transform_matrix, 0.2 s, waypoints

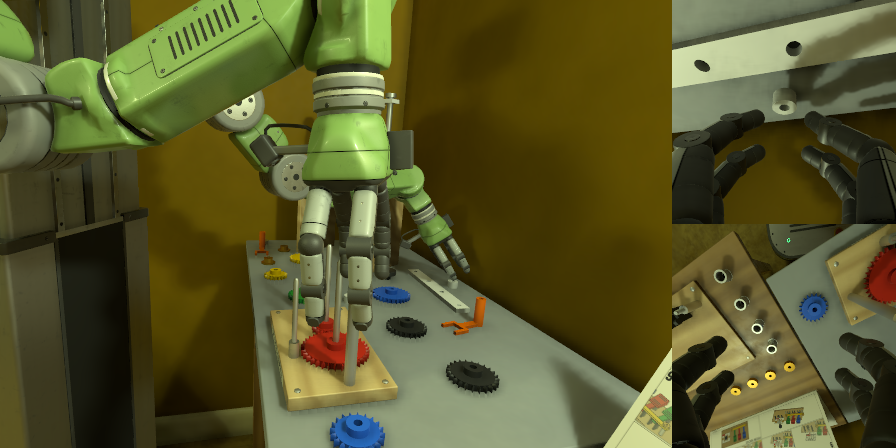R 345 -181 212, 9 -1 -100, 10 99 0, 100, tips 18 -58 146, 18 58 146, -18 58 146, -18 -58 146. L 555 458 50, 56 7 -82, -13 99 0, 35, tips 18 26 147, 18 -25 146, -18 -25 146, -18 25 147. Base. Camera 369 -517 335, -12 97 -20, 99 14 5
right matrix: -0.991 0.105 0.088 0.345 0.105 0.994 -0.005 -0.181 -0.088 0.004 -0.996 0.212; gripper: 0.100; thumb: 0.018 -0.058 0.146; index: 0.018 0.058 0.146; middle: -0.018 0.058 0.146; ring: -0.018 -0.058 0.146
left matrix: -0.816 -0.125 0.565 0.555 -0.103 0.992 0.072 0.458 -0.569 0.000 -0.822 0.050; gripper: 0.035; thumb: 0.018 0.026 0.147; index: 0.018 -0.025 0.146; middle: -0.018 -0.025 0.146; ring: -0.018 0.025 0.147
base: 0.000 0.000 0.000

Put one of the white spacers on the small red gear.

right matrix: -0.990 0.105 0.089 0.346 0.105 0.994 -0.005 -0.181 -0.089 0.004 -0.996 0.213; index: 0.018 0.058 0.147; middle: -0.018 0.058 0.147; ring: -0.018 -0.057 0.147
left matrix: -0.814 -0.127 0.567 0.563 -0.103 0.992 0.075 0.460 -0.571 0.003 -0.821 0.032
